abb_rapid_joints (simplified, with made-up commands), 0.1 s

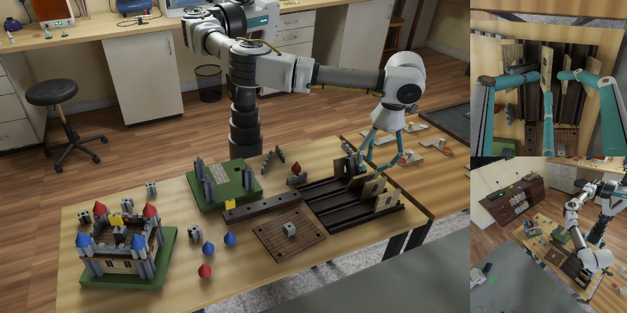R joints 98 11 -95 54 -82 91 -101, 639 26 108, -7 1 -100, 81 -59 -6, 34, tips 0 -23 199, 20 12 199, -20 11 199. Torso joints 276. Base. Camera 1082 -665 720, -69 38 -61, 51 86 -4
MoveAbsJ [98.2,10.9,-94.8,54.3,-82.1,90.9,-100.9], v10, fine, tool0;
g_MoveTo 33.6;
Set_thumb [0.0,-23.3,199.3];
Set_index [20.4,11.5,199.5];
Set_middle [-20.0,11.1,199.3];
Set_torso [275.6];
Set_base [0.0,0.0,0.0];

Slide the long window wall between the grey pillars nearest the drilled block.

MoveAbsJ [97.3,10.6,-94.1,52.8,-82.6,91.0,-122.6], v60, fine, tool0;
g_MoveTo 34.0;
Set_thumb [0.0,-23.5,199.3];
Set_index [20.7,12.0,199.1];
Set_middle [-20.3,11.2,199.4];
